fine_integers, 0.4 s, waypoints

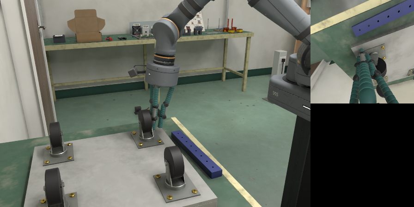R 532 -118 840, 15 -2 -99, -40 92 -8, 20. Base. Camera 754 651 1215, -26 -90 -36, -96 29 -2
53198,-11760,83963,-6140,29323,-713,1976,0,0,0

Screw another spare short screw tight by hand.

53511,-12409,82895,-14443,26165,12,1975,0,-11,-4
